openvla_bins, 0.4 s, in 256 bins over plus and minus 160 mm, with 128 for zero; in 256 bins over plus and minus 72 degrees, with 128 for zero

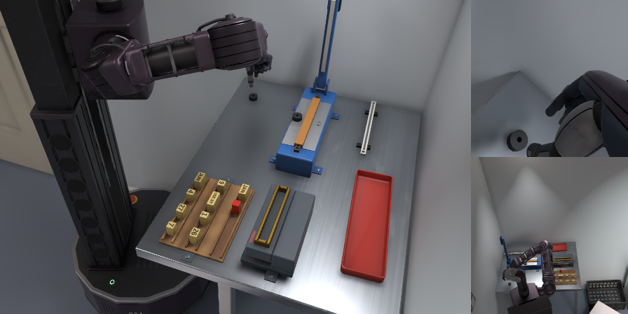R 52 -224 1266, 0 73 69, 31 -66 69, 22, tips 12 15 104, 12 63 105, 6 37 62, -9 33 56, -18 33 50. Base. Camera 778, 0 -73 -68

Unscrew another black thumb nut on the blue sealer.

128 128 128 128 128 128 248 129 109 127 133 146 127 127 164 161 128 128 128 128 128 128 128 128 128
